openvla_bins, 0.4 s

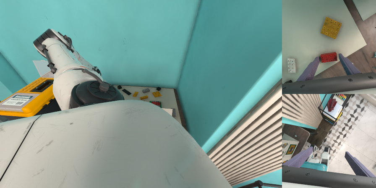R 303 237 9, 0 77 64, 29 61 -73, 128. L -301 59 816, 0 77 64, -51 55 -66, 77. Base. Head 73 40. Camera 607, 0 -77 -64

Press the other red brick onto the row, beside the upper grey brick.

128 128 128 128 128 128 255 128 134 133 129 128 128 75 128 128 128 128 128
